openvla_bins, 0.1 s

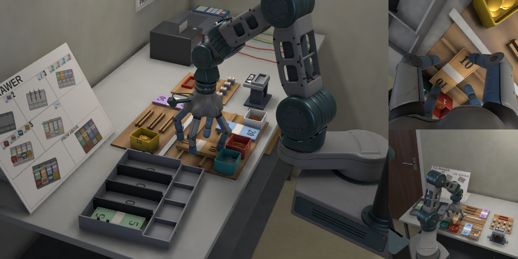R 17 33 1586, -8 88 46, 37 -41 84, 88, tips 0 -53 157, 59 0 157, 0 53 157, -59 0 157. Camera 909, 4 -85 -53

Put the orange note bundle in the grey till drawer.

128 123 125 128 128 128 141 128 128 128 127 128 128 128 128 128 128 128 128
